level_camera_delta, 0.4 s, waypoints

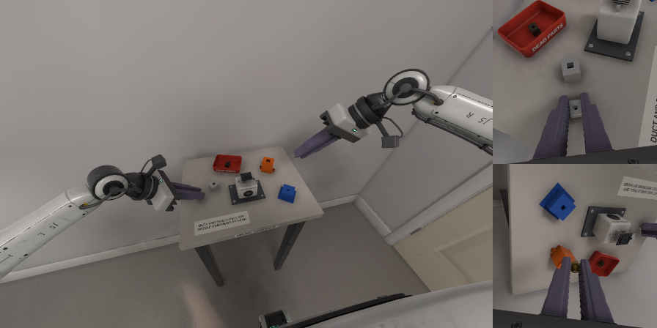R 168 326 384, -54 82 20, -83 -48 -28, 13. L -165 467 336, 50 75 43, 65 0 -76, 17. Base. Camera 1269, 0 70 72, 100 0 0

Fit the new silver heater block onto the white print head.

R500500500500500500495 L500490500500500500493 B500500500
